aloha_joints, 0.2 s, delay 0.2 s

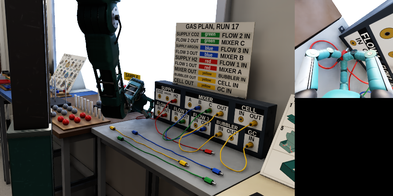R joints -58 19 85 18 -60 83, 415 471 51, 68 32 -66, 60 -75 26, 9, tips 0 -16 137, 6 3 133, -14 8 137. Torso joints 725. Base. Camera -50 -882 456, 31 93 -22, 95 -31 3
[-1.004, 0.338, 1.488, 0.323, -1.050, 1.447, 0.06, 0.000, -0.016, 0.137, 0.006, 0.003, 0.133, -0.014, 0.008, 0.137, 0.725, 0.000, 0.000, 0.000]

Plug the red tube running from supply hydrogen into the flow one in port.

[-0.978, 0.378, 1.405, 0.331, -1.011, 1.431, 0.00, 0.000, -0.010, 0.132, 0.008, 0.005, 0.135, -0.006, 0.001, 0.130, 0.725, 0.000, 0.000, 0.000]
